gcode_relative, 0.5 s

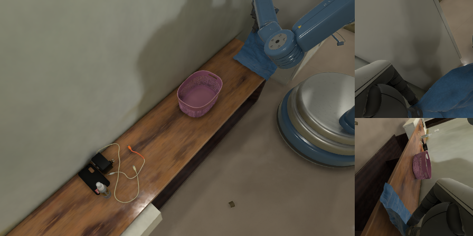R 346 268 131, 59 16 -79, -17 98 8, 0, tips 19 54 177, 24 72 178, 9 64 88, -15 62 79, -31 59 72. L 550 321 135, 4 16 -99, -36 92 14, 0, tips 20 -55 177, 25 -74 179, 9 -64 89, -14 -61 80, -31 -60 72. Camera -334 1273 1038, 49 -24 -84, -45 -89 -1

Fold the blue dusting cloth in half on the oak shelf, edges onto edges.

T1 G91 G1 X-3.8 Y6.8 Z-2.1 A-1.2 B0.1 C0.5 S0.0
T1 M100 (middle) 0.0 0.0 1.1
T2 G91 G1 X-2.9 Y6.4 Z-2.0 A-2.3 B-1.1 C0.0 S0.0
